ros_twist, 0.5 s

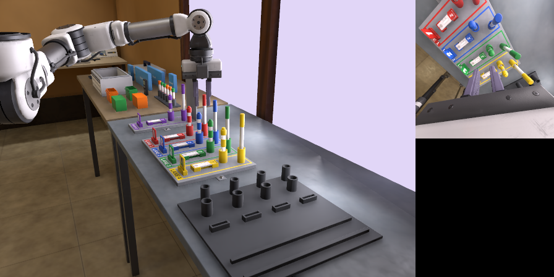R 746 41 983, 1 -1 -100, 81 -59 1, 23. Base. Camera 147 -703 1239, 60 72 -36, 77 -64 -1

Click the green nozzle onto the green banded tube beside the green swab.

twist: {linear: {x: -0.099, y: -0.004, z: 0.072}, angular: {x: 0.00, y: 0.00, z: 0.00}}
gripper: {position: 0.060}
cmd_vel: {linear: {x: 0.000, y: 0.000}, angular: {z: 0.000}}
